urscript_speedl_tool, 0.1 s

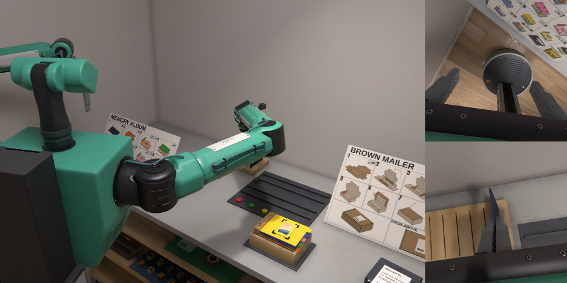R 200 747 1522, 33 84 42, 79 -1 -61, 2. L -515 499 1300, 0 100 0, 98 0 -22, 110. Base. Camera 893, 0 44 90, 100 0 0

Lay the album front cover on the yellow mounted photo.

speedl(in_tool([0.015, 0.001, -0.019, 0.00, 0.00, 0.00]), a=5) # right
rq_move(255) # right
speedl(in_tool([0.000, 0.000, 0.000, 0.00, 0.00, 0.00]), a=5) # left
rq_move(0) # left
set_base([0.000, 0.000, 0.00])
